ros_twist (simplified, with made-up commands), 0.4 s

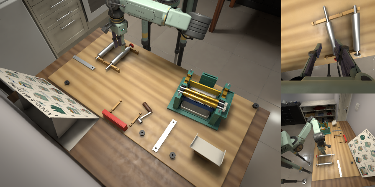R 462 -229 118, 7 -2 -100, -72 -69 -4, 40. Base. Camera 1196 -11 795, -54 -9 -83, -12 99 -3

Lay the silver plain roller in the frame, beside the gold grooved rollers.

twist: {linear: {x: -0.118, y: -0.186, z: -0.047}, angular: {x: 0.03, y: 0.14, z: 0.53}}
gripper: {position: 0.040}
cmd_vel: {linear: {x: 0.000, y: 0.000}, angular: {z: 0.000}}
